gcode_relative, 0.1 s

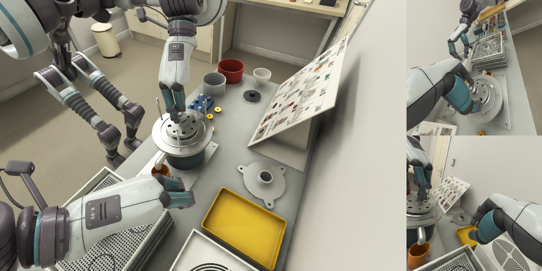R 857 -357 180, 15 46 -87, 69 58 43, 15, tips 21 40 153, 30 75 154, 6 75 154. L 727 -145 195, 2 0 -100, -48 88 -1, 34, tips 22 -23 153, 21 -99 155, 9 -54 92. Base. Camera 978 -442 540, -31 55 -77, 86 50 1

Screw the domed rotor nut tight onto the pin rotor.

T2 G91 G1 X-6.0 Y6.3 Z0.0 A0.0 B0.0 C0.0 S30.1
T2 M100 (index) 0.2 1.8 -0.7
